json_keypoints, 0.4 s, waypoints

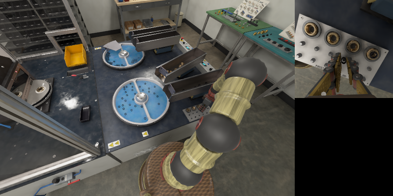R 363 -455 25, -1 0 -100, 42 -91 -1, 13. Base. Camera 44 161 903, 55 -19 -81, -33 -94 0
{"arm": {"points": [364.1, -455.9, 144.8, 356.0, -440.3, 24.9, 370.0, -470.4, 24.6]}, "base": [0.0, 0.0, 0.000]}

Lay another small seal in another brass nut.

{"arm": {"points": [363.5, -456.6, 134.7, 356.1, -441.5, 14.8, 369.8, -470.9, 14.7]}, "base": [-0.1, 0.1, 0.000]}
